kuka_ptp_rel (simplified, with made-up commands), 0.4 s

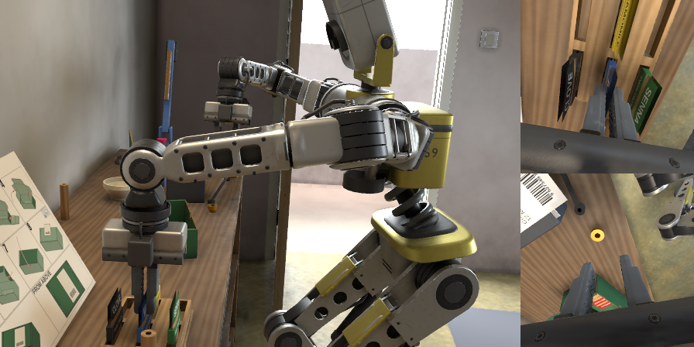R joints 103 75 -87 133 -74 84 -10, 323 -218 857, 9 24 -97, -94 35 0, 30. L joints 110 55 -123 68 -73 79 -92, 511 435 784, 0 0 -100, -98 18 0, 7. Torso joints 232. Base. Camera 503 1254 1203, -18 -95 -26, -98 17 5

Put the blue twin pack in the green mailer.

L: PTP_REL {A1 4.71, A2 -0.37, A3 1.78, A4 -1.18, A5 0.24, A6 6.53, A7 -0.41}
L: GRIP(6.4)
